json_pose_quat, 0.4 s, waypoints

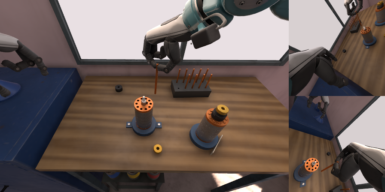R 471 -27 1077, 7 5 -100, 67 74 9, 0, tips 18 36 106, 19 53 108, 6 45 63. L 419 289 1078, 0 0 -100, -87 50 0, 48, tips 15 -3 124, 15 -90 125, 6 -44 74. Base. Head 1 46. Camera 189 1 1267, 69 1 -72, 2 -100 0
{"right": {"position": [0.471, -0.027, 1.077], "rotation": [0.026, 0.359, 0.932, 0.036], "gripper": 0.000, "thumb": [0.018, 0.036, 0.106], "index": [0.019, 0.053, 0.108], "middle": [0.006, 0.045, 0.063]}, "left": {"position": [0.419, 0.289, 1.078], "rotation": [0.001, -0.500, 0.866, -0.001], "gripper": 0.048, "thumb": [0.015, -0.003, 0.124], "index": [0.015, -0.090, 0.125], "middle": [0.006, -0.044, 0.074]}, "base": [0.000, 0.000, 0.000], "head": [0.017, 0.804]}

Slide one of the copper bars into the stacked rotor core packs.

{"right": {"position": [0.453, -0.011, 1.071], "rotation": [0.024, 0.359, 0.932, 0.037], "thumb": [0.019, 0.042, 0.104], "index": [0.020, 0.048, 0.105]}, "left": {"position": [0.419, 0.289, 1.077], "gripper": 0.049, "middle": [0.006, -0.044, 0.073]}}
